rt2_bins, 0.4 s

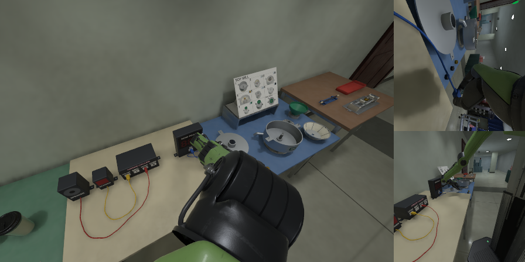R 180 -541 58, -62 43 -66, -56 -83 -2, 5, tips 15 32 124, 16 60 125, 6 44 66, -10 41 58. Base. Head -60 47. Camera 90 -70 835, 34 -60 -73, -87 -50 0

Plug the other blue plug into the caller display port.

0 135 89 146 132 117 213 255 128 128 128 128 128 128 128 129 125 128 129 127 128 128 128 128 128
